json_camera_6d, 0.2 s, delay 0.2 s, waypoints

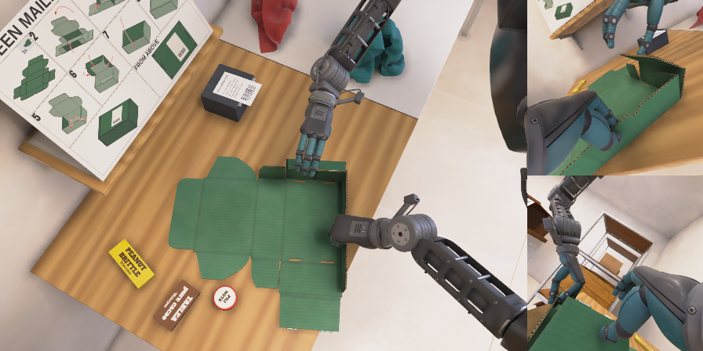R 113 -24 1093, -18 91 36, -22 32 -92, 60, tips 15 9 125, 21 84 126, 4 83 126, -12 84 122. L 193 140 1120, -1 34 94, 97 24 -8, 0, tips 15 -39 123, 21 -52 126, 5 -50 125, -12 -47 122. Base. Camera 1138, -4 -42 -91
{"right": {"position": [0.113, -0.024, 1.093], "rotation": [0.957, 0.250, -0.145, -0.224, 0.322, -0.920], "gripper": 0.060, "thumb": [0.015, 0.009, 0.125], "index": [0.021, 0.084, 0.126], "middle": [0.004, 0.083, 0.126], "ring": [-0.012, 0.084, 0.122]}, "left": {"position": [0.193, 0.140, 1.120], "rotation": [0.249, -0.911, 0.329, 0.969, 0.236, -0.077], "gripper": 0.000, "thumb": [0.015, -0.039, 0.123], "index": [0.021, -0.052, 0.126], "middle": [0.005, -0.050, 0.125], "ring": [-0.012, -0.047, 0.122]}, "base": [0.000, 0.000, 0.000]}

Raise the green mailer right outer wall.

{"right": {"position": [0.108, -0.059, 1.063], "rotation": [0.881, 0.420, -0.216, -0.399, 0.416, -0.817], "gripper": 0.059, "thumb": [0.015, 0.010, 0.125], "index": [0.021, 0.084, 0.126], "middle": [0.004, 0.083, 0.126], "ring": [-0.012, 0.084, 0.122]}, "left": {"position": [0.195, 0.142, 1.123], "rotation": [0.250, -0.913, 0.324, 0.968, 0.235, -0.084], "gripper": 0.000, "thumb": [0.016, -0.070, 0.108], "index": [0.019, -0.026, 0.113], "middle": [0.005, -0.045, 0.123], "ring": [-0.011, -0.044, 0.120]}, "base": [0.000, 0.000, -0.001]}
